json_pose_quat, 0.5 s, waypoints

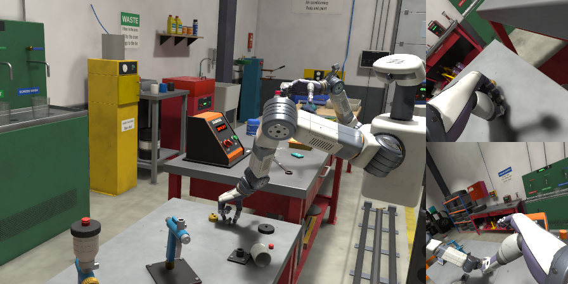R 451 -77 470, -1 90 -43, 94 16 31, 96, tips 15 -12 123, 21 106 124, 4 106 125, -13 107 122, -28 104 102. L 555 243 21, 0 -1 -100, -100 -2 0, 16, tips 15 -25 124, 15 -68 126, 6 -44 75, -10 -40 66, -21 -39 60. Base. Camera -90 1501 654, 49 -84 -24, -86 -51 5
{"right": {"position": [0.451, -0.077, 0.470], "rotation": [0.309, -0.481, -0.695, -0.436], "gripper": 0.096, "thumb": [0.015, -0.012, 0.123], "index": [0.021, 0.106, 0.124], "middle": [0.004, 0.106, 0.125], "ring": [-0.013, 0.107, 0.122], "little": [-0.028, 0.104, 0.102]}, "left": {"position": [0.555, 0.243, 0.021], "rotation": [0.005, 0.713, -0.701, 0.006], "gripper": 0.016, "thumb": [0.015, -0.025, 0.124], "index": [0.015, -0.068, 0.126], "middle": [0.006, -0.044, 0.075], "ring": [-0.010, -0.040, 0.066], "little": [-0.021, -0.039, 0.060]}, "base": [0.000, 0.000, 0.000]}

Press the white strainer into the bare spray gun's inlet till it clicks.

{"left": {"position": [0.555, 0.242, 0.020], "rotation": [0.004, 0.713, -0.701, 0.006], "gripper": 0.008, "thumb": [0.015, -0.030, 0.124], "index": [0.015, -0.062, 0.126]}}
